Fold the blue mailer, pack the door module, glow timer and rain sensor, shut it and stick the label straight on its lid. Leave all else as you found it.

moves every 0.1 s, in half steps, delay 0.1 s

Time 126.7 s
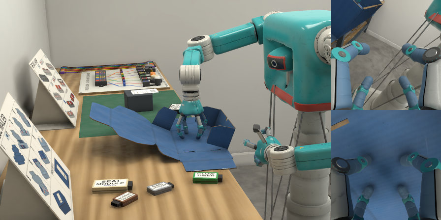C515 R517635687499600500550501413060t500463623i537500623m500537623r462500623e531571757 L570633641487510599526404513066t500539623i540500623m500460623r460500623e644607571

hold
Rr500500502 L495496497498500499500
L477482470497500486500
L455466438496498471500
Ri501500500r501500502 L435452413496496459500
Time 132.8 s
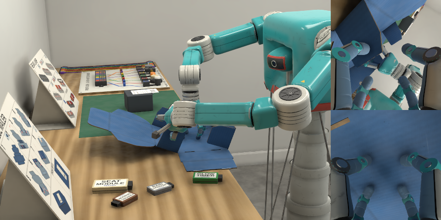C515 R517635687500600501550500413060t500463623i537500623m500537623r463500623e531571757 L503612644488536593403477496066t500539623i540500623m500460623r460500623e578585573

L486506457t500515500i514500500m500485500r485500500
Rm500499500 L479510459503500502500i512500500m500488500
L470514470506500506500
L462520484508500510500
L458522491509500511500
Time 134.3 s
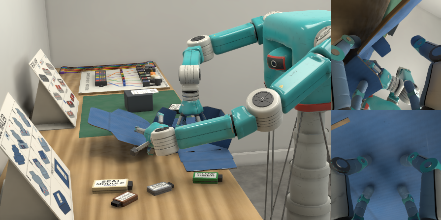C515 R517635687500600501550500413060t500463623i537500623m500537623r463500623e531571757 L487619646484517597407465490095t500555623i555500623m500446623r445500624e566592592

L533484527500502514500m500499500
L540488522500506514500
Rm500499501r501500503 L545492518499510516500
L547494517496516517500
L545498516495522518500
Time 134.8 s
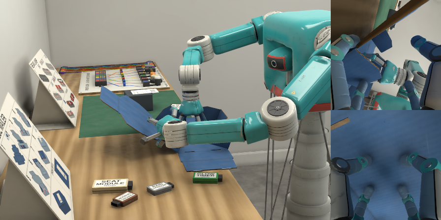C515 R517635687500600500550500413060t500463623i536500623m500537623r463500623e531571757 L497617651487517598412453496096t500555623i556500623m500445623r445500624e573596586

Ri501500500 L546500514493518529500i498500500
Ri501500500 L548502511492512545500
Rr500500502 L549504509494506556500i496500500
L548508508494502556500
Rm500500499 L542510506495500547500i495500500
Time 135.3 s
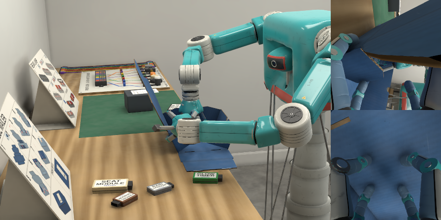C515 R517635687500600500550500413060t500463623i537500623m500536624r464500624e531571757 L509618654491520598435424509096t500555623i558500623m500445623r445500624e581599580

Rr499500501 L531512504497500537500i494500501
L518516502498502528500
L508520503498504521500i493500501
L503524502497506515500
Rr499500502 L503528502497504512500i493500501
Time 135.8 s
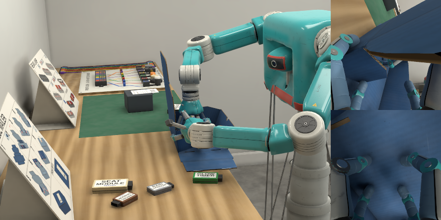C515 R517635687500600500550501413059t500463623i536500623m500536623r464500623e531571757 L515622655486519597462409512096t500555623i556500623m500445623r445500624e590605578

L503526502499502509500i493500500
L502522501499502504500
Rr499500502 L500522500
L499518502i492500501m500493499
Li491500501m500489499
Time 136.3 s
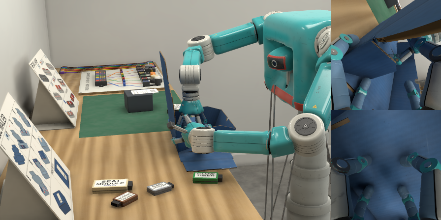C515 R517635687500600501550501413059t500463623i536500623m500536623r463500623e531571757 L515625655487519597468406515087t500555623i557500623m500455624r445500624e590607580

Ri502500501 Lm500486499
Rt500495500i506500501m500505500r495500502 Lm500484498
R504514505t500485500i517500501m500513501r484500502 L501512503i491500501m500483498
R505506503t500481500i526500500m500518501r476500501 L503514502m500481497
R507484500501498498500t500487500i527500498m500515500r473500499 Li490500501m500480497
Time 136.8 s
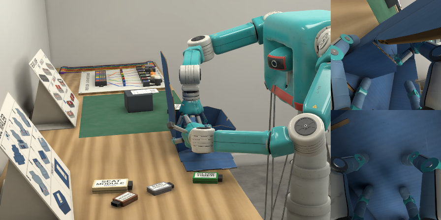C515 R517635687501600501550501413081t500451623i547500624m500546624r461500623e531571757 L515625655487520597468406515087t500555623i556500623m500454624r445500624e590607580

R508458496497498501500i515500498m500511499r471500498 L505514503m500478496
R515424503i500500499m500504499r489500498 Li490500500m500477495
R522404517498498499500i494500501r503500500 Lm500475495
R525402538494488501500r509500501 Lm500474494
R523414559486474503500 Lm500473494
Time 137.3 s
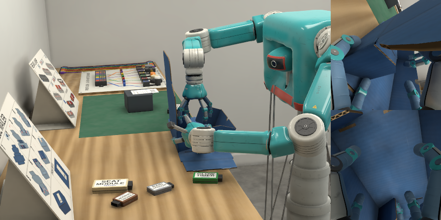C515 R521619689500600499552499415096t500446623i558500623m500555623r439500623e530564761 L515625655487520597468406515088t500555623i554500623m500453624r445500624e591607580

R519434590471452504500i498500500r505500500 Lm500472493
R515456614461430508500 Lm500471493
R518478610463420523500 Lm500470492
R522492589467418538500 Lm500469491
R524500576472418549500 Li492500501m500468491
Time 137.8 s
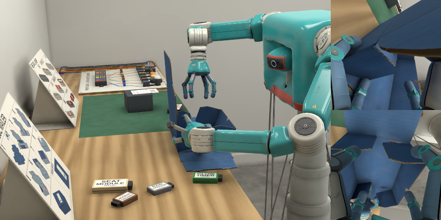C515 R526607714496595470590491457096t500445623i555500623m500555623r445500623e535560798 L515625655487520597468406515090t500555623i554500623m500451624r445500624e590606580

R523504570473418552500 Lm500467490
R519506561476424547500
R517504554478430540500 Li493500501m500467489
R515504549477436538500 Lm500466489
R516508544479442539500 Lm500466488
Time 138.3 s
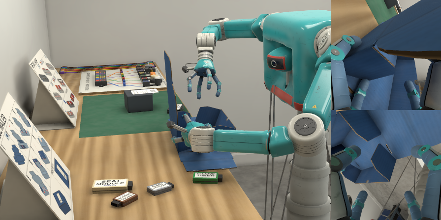C515 R532608732490579440590532528096t500445623i555500623m500555623r445500623e562559831 L515625655487519597468406514092t500555623i554500623m500449624r445500624e590606580

R518510541479446542500 Lm500466488
R523514534481452543500 Lm500465488
R530524527480460544500 Lm500465487
R539532521480464544500 Li494500500
R541536518482466545500e558528522 Lm500465487
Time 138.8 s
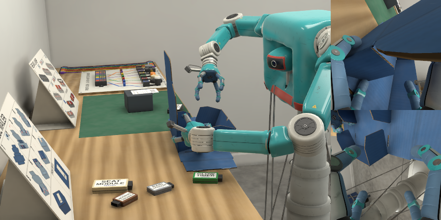C515 R539613740491563422553569549096t500445623i555500623m500555623r445500623e580558841 L515625655487519597468406514093t500555623i554500624m500448624r445500624e590606580

R543538514485472550500e560536518 Lm500465487
R546540514487476556500
R549540513487478559500 Lm500464486
R550546515489478563500 Li495500500
R555554518493478568500
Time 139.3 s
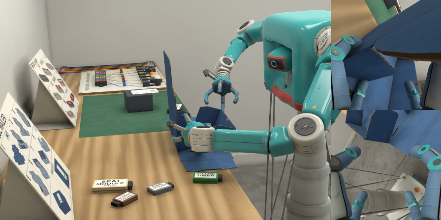C515 R550623743484547413506588546096t500445623i555500623m500555623r445500623e594568844 L515624656487519597468406514094t500555623i554500623m500447624r445500624e590607580

R550560515495482569500 Lm500464486
R529568507490492561500
R506574499485502555500 L507522497
R489578491481508550500 Lm500464486
R483576486483510544500
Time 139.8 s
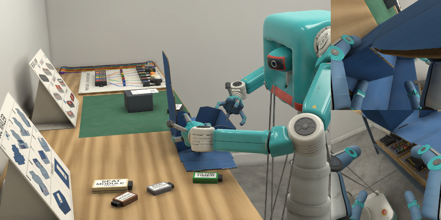C515 R557641745469524408454581536096t500445623i555500623m500555623r445500623e629598833 L515624656487519597468406514094t500555623i555500623m500447624r445500624e590607580

R481568485484512538500 Lm500464485
R486550488487510530500 Lm500464485
R493526493
R497506498499502504500 Lm500464485
hold
